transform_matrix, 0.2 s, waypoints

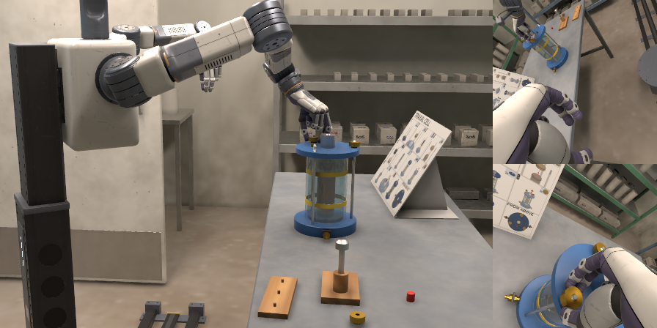R 615 -179 249, 0 0 -100, 64 -77 0, 23, tips 14 27 125, 24 65 125, 6 66 125, -10 40 63, -21 40 57. L 564 457 332, 0 0 -100, 11 99 0, 39, tips 15 -20 125, 23 -73 125, 7 -74 125, -10 -40 66, -21 -39 59. Base. Camera -369 -1624 577, 46 86 -23, 88 -47 0
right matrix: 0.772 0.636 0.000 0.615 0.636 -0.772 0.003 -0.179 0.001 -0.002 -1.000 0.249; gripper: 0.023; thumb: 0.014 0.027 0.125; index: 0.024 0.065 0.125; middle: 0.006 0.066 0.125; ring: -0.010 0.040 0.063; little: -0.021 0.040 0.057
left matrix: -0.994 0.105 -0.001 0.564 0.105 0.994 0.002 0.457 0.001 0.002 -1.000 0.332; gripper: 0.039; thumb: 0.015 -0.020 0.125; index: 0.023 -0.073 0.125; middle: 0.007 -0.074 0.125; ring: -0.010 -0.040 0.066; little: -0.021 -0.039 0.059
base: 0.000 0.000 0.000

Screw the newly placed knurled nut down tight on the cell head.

right matrix: 0.976 0.216 0.001 0.616 0.216 -0.976 0.003 -0.180 0.001 -0.002 -1.000 0.249; gripper: 0.008; thumb: 0.016 0.040 0.122; index: 0.023 0.058 0.123; middle: 0.006 0.061 0.124; ring: -0.010 0.040 0.061; little: -0.021 0.040 0.056
left matrix: -0.994 0.105 -0.001 0.565 0.105 0.994 0.002 0.457 0.001 0.002 -1.000 0.332; index: 0.023 -0.074 0.125; little: -0.021 -0.039 0.058
